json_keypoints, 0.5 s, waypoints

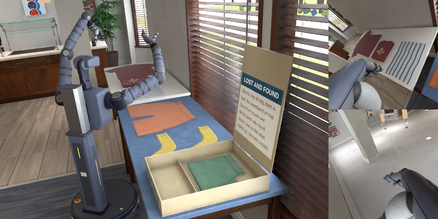R 716 -253 630, 80 -4 60, 1 100 5, 96, tips 15 -12 123, 21 106 124, 4 106 125, -13 107 122, -28 104 102. L 473 97 621, 0 0 -100, -100 0 0, 96, tips 15 12 123, 21 -106 124, 4 -106 125, -13 -107 122, -28 -104 102. Base. Camera -1559 -1174 938, 87 33 -38, 32 -94 -9
{"right": {"points": [619.9, -248.4, 558.2, 715.0, -311.3, 627.2, 716.4, -195.5, 633.4], "thumb": [15.1, -12.1, 123.1], "index": [21.1, 105.7, 124.2], "middle": [4.0, 106.4, 125.3], "ring": [-12.5, 106.7, 121.6], "little": [-28.1, 104.4, 102.2]}, "left": {"points": [473.6, 97.1, 740.9, 415.5, 97.2, 620.9, 531.5, 97.3, 620.8], "thumb": [15.0, 12.0, 123.1], "index": [21.1, -105.6, 124.2], "middle": [4.0, -106.2, 125.3], "ring": [-12.5, -106.9, 121.5], "little": [-28.1, -104.4, 102.2]}, "base": [0.0, 0.0, 0.000]}

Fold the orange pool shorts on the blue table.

{"right": {"points": [640.4, -285.1, 569.1, 734.7, -361.3, 513.8, 771.4, -285.5, 593.6], "thumb": [14.9, -12.0, 123.1], "ring": [-12.6, 106.7, 121.6], "little": [-28.2, 104.3, 102.2]}, "left": {"points": [472.9, 98.3, 741.1, 414.9, 98.3, 621.1, 530.9, 98.3, 621.1]}, "base": [0.1, 0.0, 0.000]}
